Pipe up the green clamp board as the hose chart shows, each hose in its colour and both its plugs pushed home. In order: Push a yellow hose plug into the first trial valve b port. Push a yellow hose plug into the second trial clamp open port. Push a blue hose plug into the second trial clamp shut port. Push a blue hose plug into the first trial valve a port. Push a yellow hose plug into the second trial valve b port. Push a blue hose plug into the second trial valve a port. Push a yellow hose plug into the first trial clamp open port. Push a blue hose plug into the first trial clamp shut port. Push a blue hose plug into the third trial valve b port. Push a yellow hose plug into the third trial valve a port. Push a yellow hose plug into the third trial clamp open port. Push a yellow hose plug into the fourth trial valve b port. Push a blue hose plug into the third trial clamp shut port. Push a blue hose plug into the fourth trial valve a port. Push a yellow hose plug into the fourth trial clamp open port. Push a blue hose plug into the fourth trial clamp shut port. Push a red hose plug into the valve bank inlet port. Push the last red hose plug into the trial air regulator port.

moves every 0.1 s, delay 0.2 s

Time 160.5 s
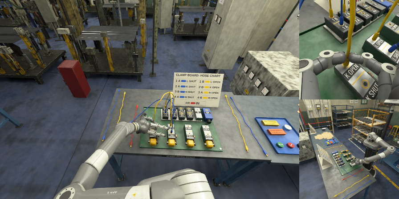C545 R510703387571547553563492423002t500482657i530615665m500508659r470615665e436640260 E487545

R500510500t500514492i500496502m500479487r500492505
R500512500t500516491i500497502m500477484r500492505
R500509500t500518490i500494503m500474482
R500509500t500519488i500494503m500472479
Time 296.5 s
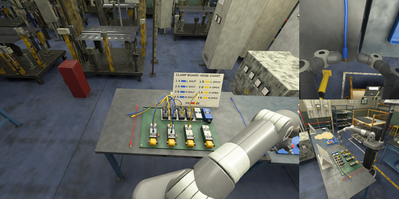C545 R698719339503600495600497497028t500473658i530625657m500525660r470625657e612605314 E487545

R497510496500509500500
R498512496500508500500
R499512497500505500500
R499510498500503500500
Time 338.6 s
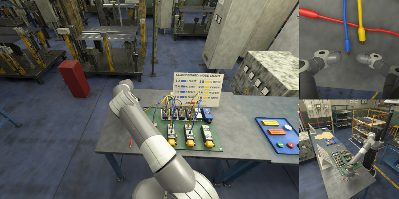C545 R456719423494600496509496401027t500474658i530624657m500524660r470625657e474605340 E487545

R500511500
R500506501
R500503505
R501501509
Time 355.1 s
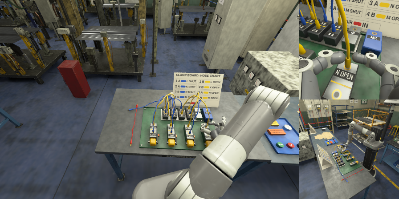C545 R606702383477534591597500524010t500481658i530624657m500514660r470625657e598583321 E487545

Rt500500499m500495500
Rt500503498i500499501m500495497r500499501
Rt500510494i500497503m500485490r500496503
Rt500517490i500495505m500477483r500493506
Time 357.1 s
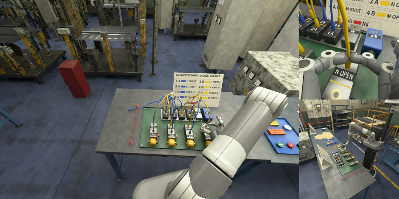C545 R606704384477534591597500524000t500485657i530596676m500509659r470598676e599584323 E487545

R505483480498500499500t500488502i500516489m500516501r500515489
R505473476496500499500t500493501i500511491m500510502r500511491
R504463475493500498500
R502456476490500497500m500500501
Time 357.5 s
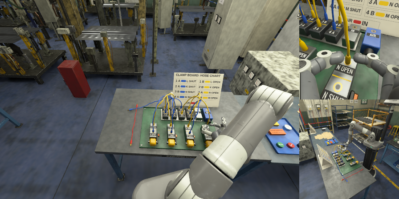C545 R607699377478537590597500524025t500475658i530620661m500523660r470621660e596575318 E487545

R498453479489501497500m500499500
R495454483488502497500
R492456487487502497500
R490458490487502497500
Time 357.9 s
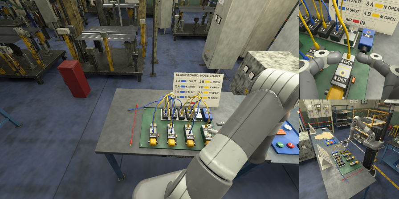C545 R607680367481551584598500522028t500473658i530624657m500524660r470624657e579551310 E487545

R487460492486503497500
R484462495486503498500
R481465497486504498500
R482470499488504497500
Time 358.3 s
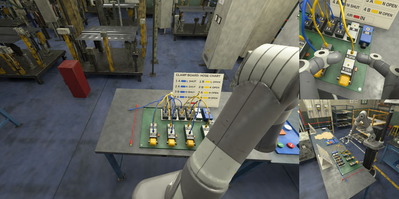C545 R602663362487567573598500517028t500473658i530625657m500524660r470624657e555533294 E487545

R482476500489504498500
R482480501490504499500
R482482503490504498500
R481484504491504498500
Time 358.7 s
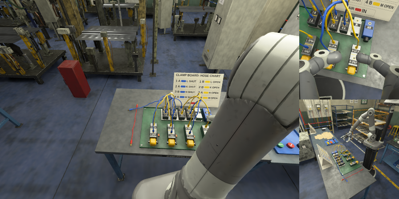C545 R595651361493579561599500511028t500473658i530625657m500524660r470624657e541526276 E487545

R480485504491504499500
R479486504491504499500
R478487505491505499500
R474488507490506500500
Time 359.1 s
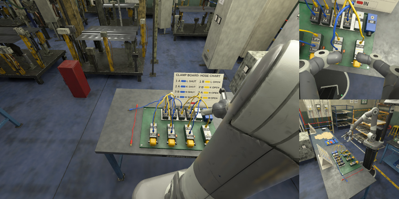C545 R586644362499586550600499504028t500473658i530625657m500524660r470624657e536525265 E487545

R472488508490507500500
R469489509489508500500
R463489511488509501500
R457490514487510501500
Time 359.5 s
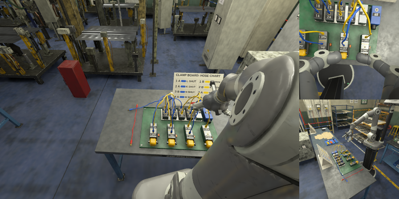C545 R575639365504593537600498495028t500473658i530625657m500524660r470624657e534525262 E487545

R452492516486511502500
R450494517486512503500
R450496519487513503500
R451499520488513503500
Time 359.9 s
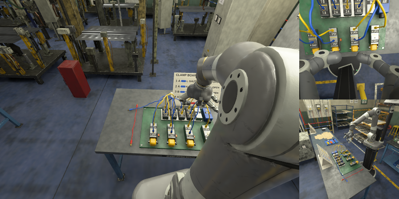C545 R556634371506598518598498479028t500473658i530625657m500524660r470624657e533525272 E487545

R451501521489513504500
R451503522490513505500
R453504523492513505500
R454506524493513504500
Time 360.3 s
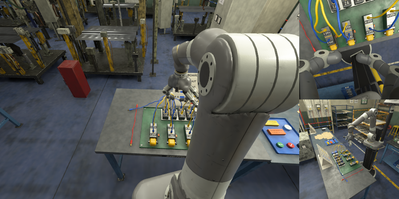C545 R534634379503600499591497459028t500473658i530625657m500524660r470624657e531529290 E487545

R455508525494514504500
R456510527495515504500
R458512528496515504500
R459515528497514504500
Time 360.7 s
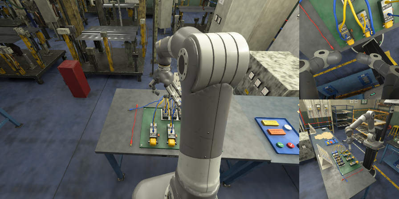C545 R513637390497599488581496441028t500473658i530625657m500524660r470624657e526536307 E487545

R460517528498514504500
R462519529499515503500e489523530
R464522529500515502500e489524528
R466526529501515502500
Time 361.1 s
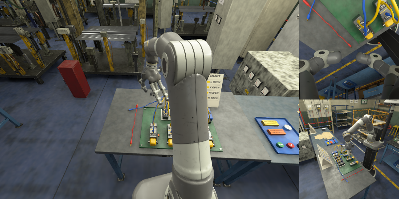C545 R495643402489598484565495425028t500473658i530625657m500524660r470624657e520546323 E487545

R468529529501514501500
R469531528501513500500
R472535527502512500500
R475538525503512500500
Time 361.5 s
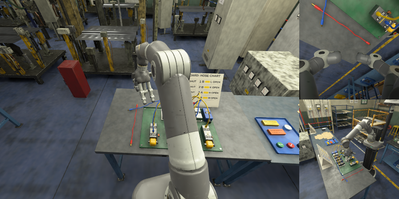C545 R482653414485598486549495413028t500473658i530625657m500524660r470624657e514556332 E487545

R478541522503511499500
R480543520502509498500
R482546519502508498500
R485548517502507499500
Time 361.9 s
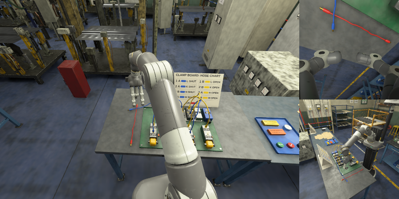C545 R469672426485598490531495405028t500473658i530625657m500524660r470624657e504575344 E487545

R488548514502505499500
R490548512502505498500
R491547511502504498500
R493544509502503498500
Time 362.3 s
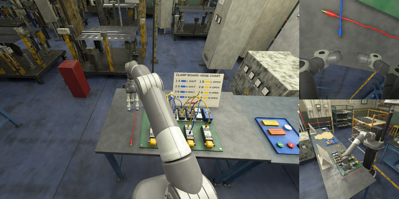C545 R462693432487599491521494402028t500473658i530625657m500524660r470624657e498594350 E487545

R497537507
R498531505502501499500
R499524503
R500517502
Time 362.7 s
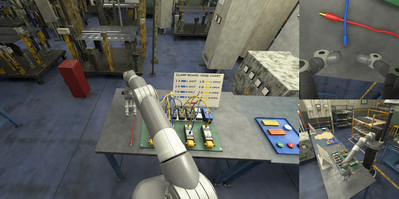C545 R459711435490599493517495402028t500473658i530625657m500524660r470624657e495610352 E487545

R501508502
R501502500
hold
hold
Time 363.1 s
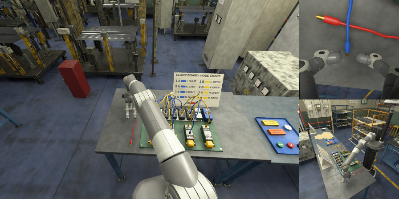C545 R459718436490599494517496402028t500473658i530625657m500524660r470624657e495613353 E487545

R501510501
R502519501
R502521500500499500500
R501515501
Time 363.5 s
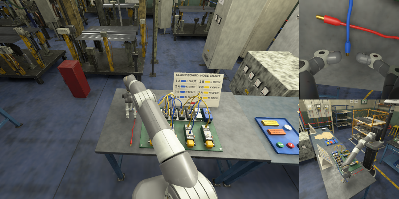C545 R459720436490599494517496402028t500473658i530625657m500524660r470624657e495617353 E487545

R501509500
R501503500
hold
hold
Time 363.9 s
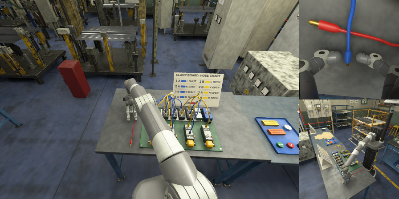C545 R459726436490599494518496402027t500474658i530625657m500524660r470624657e495620353 E487545

Rt500504500m500495500
hold
Rt500504500m500495500
Rt500503500m500495500
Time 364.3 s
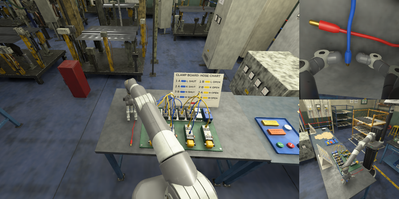C545 R460726436490599494518496402023t500475658i530625657m500522660r470624657e495620353 E487545

Rt500503500m500495500
Rt500503500m500495500
Rt500504500m500495500
Rt500504500m500495500
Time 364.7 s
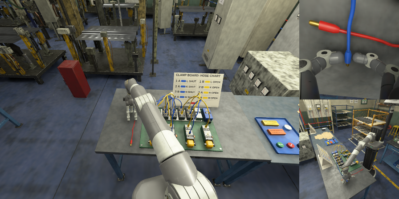C545 R460726436490599494518496402014t500479658i530625657m500516660r470624657e495620353 E487545

Rt500502499i500499501m500495497
Rt500509495i500495504m500484490r500497502
Rt500515490i500493506m500474481r500493506
Rt500517489i500492506m500472479r500491508
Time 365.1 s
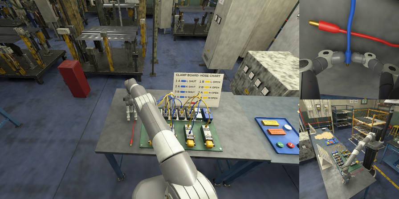C545 R460726436490599494518496402009t500481658i530624657m500513660r470624658e495620353 E487545

Rt500518490i500492506m500471480r500493506
Ri500492506r500494504
Ri500492506r500495504
Rt500518490m500470479r500497502
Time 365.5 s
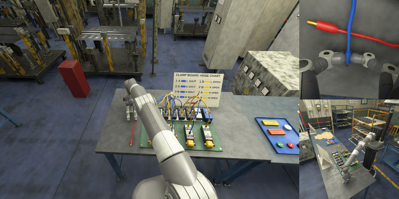C545 R460726436490599494518495402006t500483656i530619662m500512659r470614666e495620353 E487545

hold
Ri500492506
R500499501t500518490m500469478r500498501
R501489501501499500500
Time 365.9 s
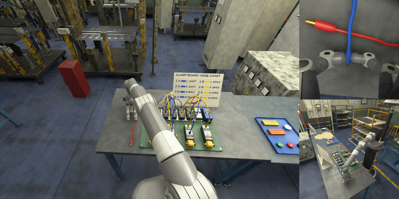C545 R460726436491599493517495402005t500483656i530617663m500512660r470608670e495621353 E487545

R502477501502498498500i500492505m500469477r500497502e500475499
R505464500502495495500i500492505r500496502
R508456498502492493500i500492505r500497502
R511452497503489491500i500492505
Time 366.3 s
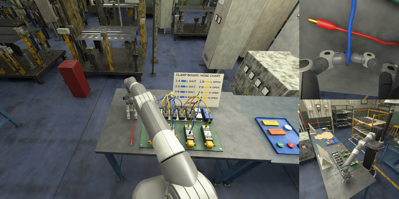C545 R460721436492600494519496402005t500483656i530610669m500512661r470606671e496615353 E487545

R513452496504487489500i500493504r500498501
R515453495504486488500i500496502r500500499
R515455495504486488500
R515456495504485489500i500498500r500498501
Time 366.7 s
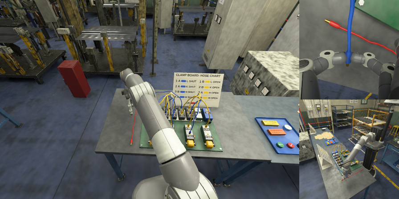C545 R466698435507600500536498407005t500483656i530600675m500512661r470602674e491592346 E487545

R515456494504485490500i500498500r500494503
R515455493505484492500i500497501
R516453493505483493500e507457476
R517451492503483495500i500498501r500497501
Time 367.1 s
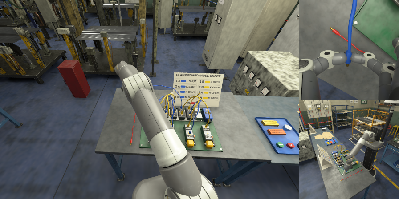C545 R473679433520597511556497417005t500483656i530597675m500512661r470599675e489574336 E487545

R517450491502483497500
R517451490500483499500
R517451488498483500500
R520453487497483502500
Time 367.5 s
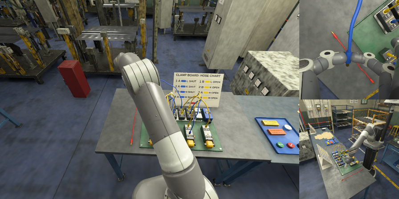C545 R480657429521595522576498435005t500484656i530595676m500512661r470595676e497556325 E487545

R524455485496483502500
R529459483496484502500
R534464481496485502500
R538470480498485501500
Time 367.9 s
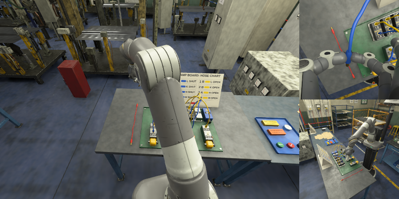C545 R489637423513596523591498458005t500484656i530595676m500512661r470595676e509543314 E487545

R542476479499485500500
R545482479501487500500
R547487480503488500500
R549491479504489500500
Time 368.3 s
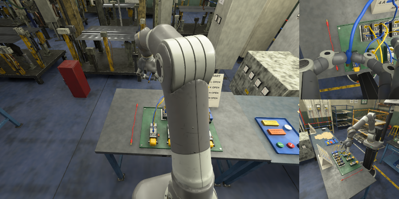C545 R504626415507597523597498477005t500484656i530595676m500512661r470595676e519535305 E487545

R550494479505490499500
R549497480506490499500
R549500480507491500500
R550503480508491501500
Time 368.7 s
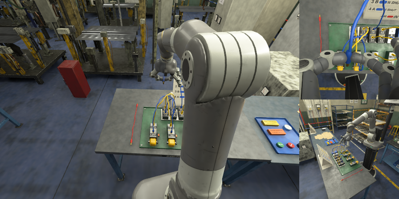C545 R528621405502595532600499497005t500484656i530595676m500512661r470595676e529528286 E487545

R550505480509491501500
R549507481509492501500
R547508482509492501500
R543510483509493501500
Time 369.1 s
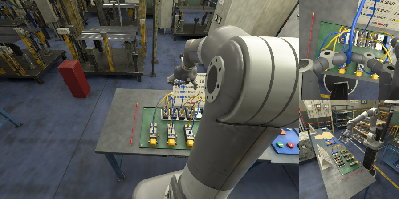C545 R549623396496590544599499511005t500484656i530595676m500512661r470595676e534526274 E487545

R539511484508494502500
R537512485508494502500
R535514486508493502500
R535515486509494502500
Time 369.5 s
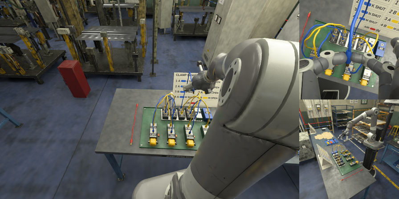C545 R568627389488583555598500521005t500484656i530595676m500512661r470595676e536526273 E487545

R535518486509494503500
R534521486509494503500
R534525486510494503500
R533530485511494504500
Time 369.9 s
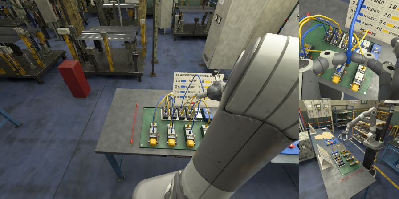C545 R583634383480574564595500530005t500484656i530595676m500512661r470595676e542527281 E487545

R532535485512494505500
R529542486512494505500
R524548488512495505500e559534534
R517550489511496505500
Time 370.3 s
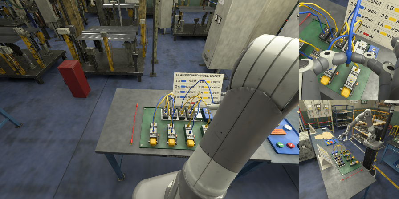C545 R597648377469561573592500539005t500484656i530595676m500512661r470595676e560536298 E487545

R511552490510496505500
R505553492509496504500
R502553494508498504500
R500550495506499504500
